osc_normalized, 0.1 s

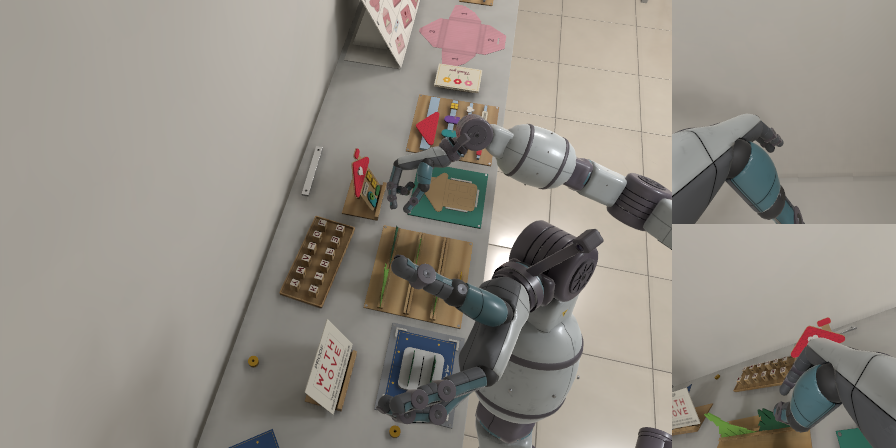R 981 -254 113, -7 82 -56, 99 1 -11, 4, tips 21 41 153, 24 76 155, 9 54 93. L 785 331 736, 80 45 39, 36 -89 30, 119, tips 21 14 152, 30 -130 154, 6 -130 154. Base. Camera 734 575 1314, 26 -49 -83, -90 -44 -2

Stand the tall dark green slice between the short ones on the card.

[-0.003, 0.024, -0.017, 0.001, 0.007, 0.000, 0.94, 0.000, 0.000, 0.000, 0.000, 0.000, 0.000, 0.000, 0.000, 0.000, 0.000, 0.000, 0.000, 0.000, 0.000, 0.000, -1.00, 0.000, 0.000, 0.000, 0.000, 0.000, 0.000, 0.000, 0.000, 0.000, 0.000, 0.000, 0.000]
